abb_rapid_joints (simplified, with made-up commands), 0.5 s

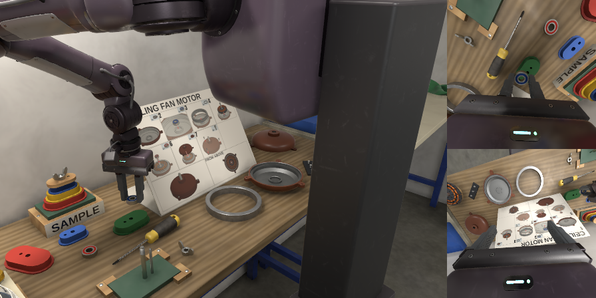R joints 126 41 -113 119 -78 24 165, 417 -150 387, 0 -1 -100, 0 100 -1, 110. L joints 81 41 -117 107 -60 -16 103, 383 176 101, 0 -1 -100, 77 64 -1, 31. Torso joints 924. Base. Camera -366 483 577, 72 -57 -41, -62 -79 1
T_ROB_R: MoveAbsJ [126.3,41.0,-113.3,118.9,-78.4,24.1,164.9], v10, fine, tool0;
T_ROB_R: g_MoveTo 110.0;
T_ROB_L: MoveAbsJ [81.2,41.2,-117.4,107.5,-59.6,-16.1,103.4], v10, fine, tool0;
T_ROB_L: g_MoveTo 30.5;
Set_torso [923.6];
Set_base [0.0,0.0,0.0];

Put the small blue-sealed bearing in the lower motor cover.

T_ROB_R: MoveAbsJ [126.2,40.6,-113.2,118.6,-78.3,24.1,165.0], v300, fine, tool0;
T_ROB_L: MoveAbsJ [81.2,41.4,-117.4,107.3,-59.5,-15.9,103.1], v300, fine, tool0;
T_ROB_L: g_MoveTo 0.0;
Set_base [-27.3,-120.0,3.1];
